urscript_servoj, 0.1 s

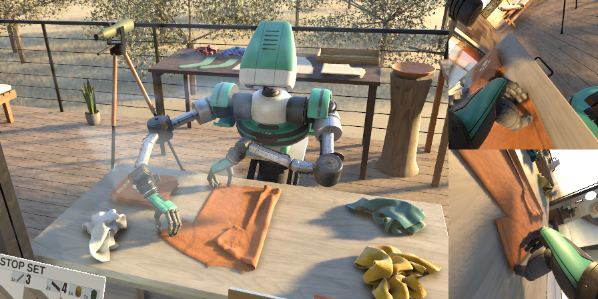R joints 88 49 -78 68 118 -59 -93, 659 -237 819, 38 5 -92, -2 100 5, 38, tips 15 21 124, 21 73 125, 4 73 126, -12 74 122, -28 76 109. L joints 78 15 -83 118 64 -66 10, 296 -153 816, -1 2 -100, 0 100 2, 36, tips 15 -21 124, 21 -72 125, 4 -72 125, -13 -73 122, -28 -75 109. Torso joints 167. Base. Camera 1736 356 1733, -85 -29 -45, -31 95 -4
servoj([1.5316, 0.8579, -1.3657, 1.1787, 2.0675, -1.0308, -1.6155]) # right
rq_move(155) # right
set_thumb([0.015, 0.021, 0.124]) # right
set_index([0.021, 0.073, 0.125]) # right
set_middle([0.004, 0.073, 0.126]) # right
set_ring([-0.012, 0.074, 0.122]) # right
set_little([-0.028, 0.076, 0.109]) # right
servoj([1.3694, 0.2692, -1.4448, 2.0673, 1.1091, -1.1525, 0.1788]) # left
rq_move(161) # left
set_thumb([0.015, -0.021, 0.124]) # left
set_index([0.021, -0.072, 0.125]) # left
set_middle([0.004, -0.072, 0.125]) # left
set_ring([-0.013, -0.073, 0.122]) # left
set_little([-0.028, -0.075, 0.109]) # left
set_torso([0.167])
set_base([0.000, 0.000, 0.0000])

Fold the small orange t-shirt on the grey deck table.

servoj([1.5260, 0.8507, -1.3637, 1.1664, 2.0681, -1.0296, -1.6237]) # right
rq_move(156) # right
set_thumb([0.015, 0.020, 0.124]) # right
set_middle([0.004, 0.073, 0.125]) # right
servoj([1.3651, 0.2716, -1.4506, 2.0640, 1.1053, -1.1493, 0.1749]) # left
rq_move(159) # left
set_middle([0.004, -0.073, 0.125]) # left
